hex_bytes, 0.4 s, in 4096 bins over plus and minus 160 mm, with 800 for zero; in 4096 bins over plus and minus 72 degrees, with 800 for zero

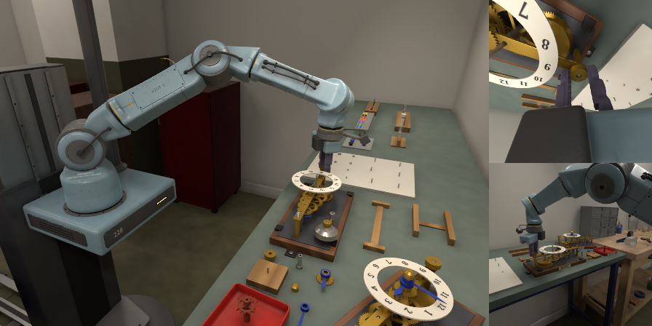R 226 369 790, 0 100 -1, -17 1 98, 23. Base. Camera 461, 0 41 91, 100 0 0

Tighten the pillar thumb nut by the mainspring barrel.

7CE7CE80080A80466C859800800800
